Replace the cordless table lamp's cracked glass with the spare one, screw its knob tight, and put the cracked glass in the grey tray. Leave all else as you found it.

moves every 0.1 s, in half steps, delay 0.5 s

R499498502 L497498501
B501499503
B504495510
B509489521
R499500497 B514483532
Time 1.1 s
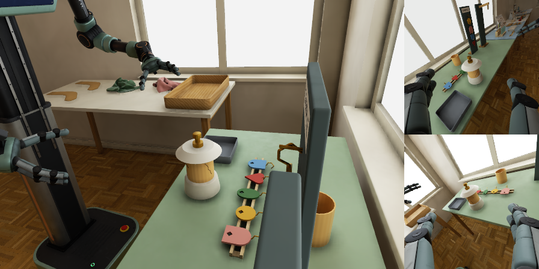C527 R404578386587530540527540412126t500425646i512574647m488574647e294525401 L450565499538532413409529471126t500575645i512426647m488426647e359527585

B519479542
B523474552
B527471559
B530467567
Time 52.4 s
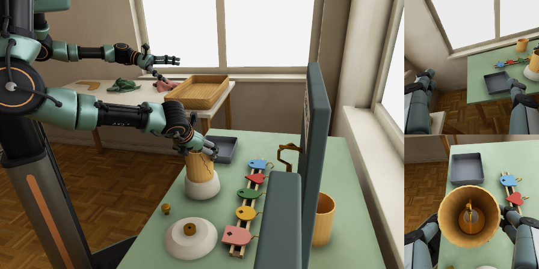C527 R486609428520578560595500469084t500446646i512547646m488547646e411529359 L457565536591532475465529411126t500575645i512426647m488426647e333527519

R500446500
R498424499
R499408497
R499398497
R500390500
R499390502
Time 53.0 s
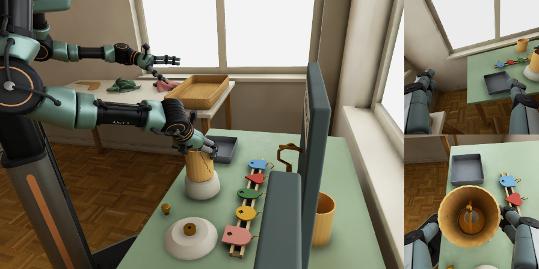C527 R486607428520578560595500469083t500446645i512546647m488546646e410529358 L457565536591532475465529411126t500575645i512426647m488426647e333527519

R507412526500496500500
R514450557500492500500
R522486583503488499500
R526520594502486501500
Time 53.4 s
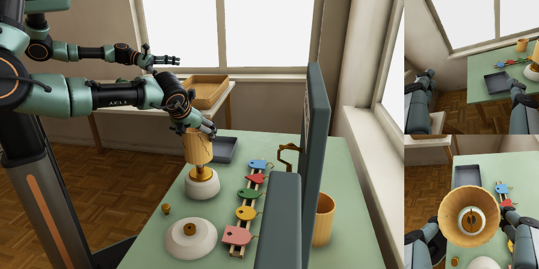C527 R486589428520578560595500469082t500446645i512546647m488545646e412523348 L457565536591532475465529411126t500575645i512426647m488426647e333527519

R524540598500486500500
R525544596500486500500
R523542591500486500500
R525544592500486500500
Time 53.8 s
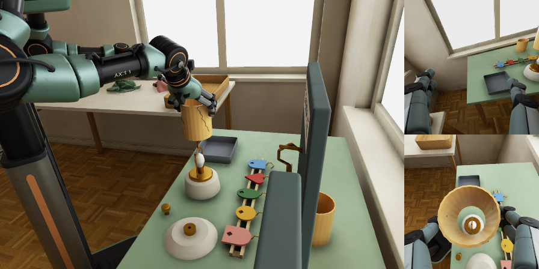C527 R487572433518578560596500471082t500446645i512546647m488545646e418521345 L457565535591532475465529411126t500575645i512426647m488426647e333527519

R523544591500488500500
R524544589500488500500
R522550588501486498500
R521556581501486498500
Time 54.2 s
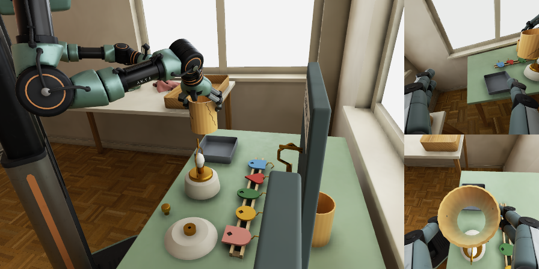C527 R492578453512578562598500481082t500446645i512546647m488545646e417536376 L457565536591532475465529411126t500575645i512426647m488426647e333527519

R518566566500486500500
R514574543500488500500
R507568517500490500500
R502550501501494498500
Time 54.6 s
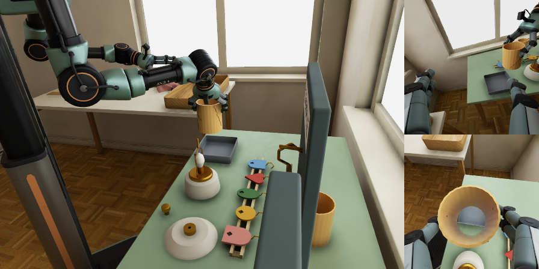C527 R498589473505578563600500491082t500446645i512546647m488545646e424537399 L457565536591532475465529411126t500575645i512426647m488426647e333527519

R501530494
R498510495500500500500
hold
hold
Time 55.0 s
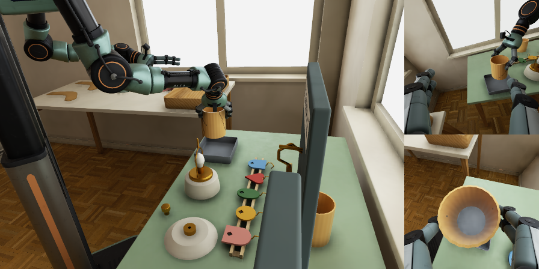C527 R501603488499578563600500502082t500446645i512546647m488545646e437534411 L457565536591532475465529411126t500575645i512426647m488426647e333527519

R499512497
R502530496
R502544496
R502548496
